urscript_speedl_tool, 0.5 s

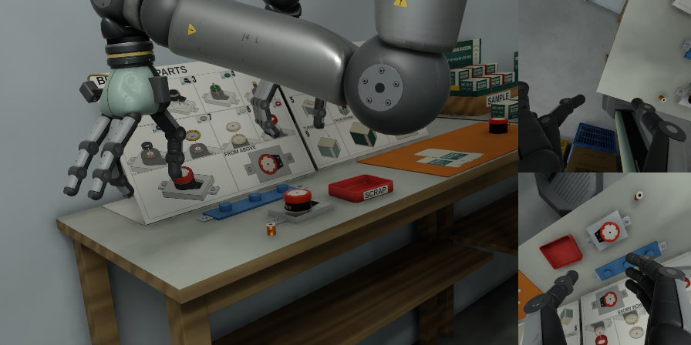R 44 165 970, 1 100 0, -96 0 -27, 71, tips 0 -50 145, 23 39 146, 0 39 146, -23 39 146. L -164 175 710, 0 100 0, 58 0 81, 69, tips 0 50 145, 23 -102 129, 0 -37 147, -23 -102 129. Base. Camera 318, -2 25 97, 100 9 0

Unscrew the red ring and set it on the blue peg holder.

speedl(in_tool([0.082, 0.031, 0.032, -0.02, 0.00, 0.46]), a=5) # right
rq_move(143) # right
set_thumb([0.000, 0.007, 0.000]) # right
set_index([0.000, -0.005, 0.000]) # right
set_middle([0.000, -0.005, 0.000]) # right
set_ring([0.000, -0.005, 0.000]) # right
speedl(in_tool([0.000, -0.001, 0.000, 0.00, 0.00, 0.00]), a=5) # left
rq_move(189) # left
set_thumb([0.000, -0.025, 0.000]) # left
set_index([0.000, 0.000, 0.000]) # left
set_middle([0.000, 0.035, 0.000]) # left
set_ring([0.000, 0.000, 0.000]) # left
set_base([0.000, 0.000, 0.000])
